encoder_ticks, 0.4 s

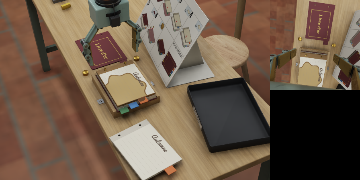R joints 31 52 78 -1 49 -120, 829 -484 94, 1 -2 -100, -100 1 -1, 164. Torso joints 167. Camera 1245 753 1130, -27 -68 -68, -91 41 -5
2400,2639,2934,2038,2609,683,164,167

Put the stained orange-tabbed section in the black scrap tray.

2343,2610,3006,2045,2577,734,164,167
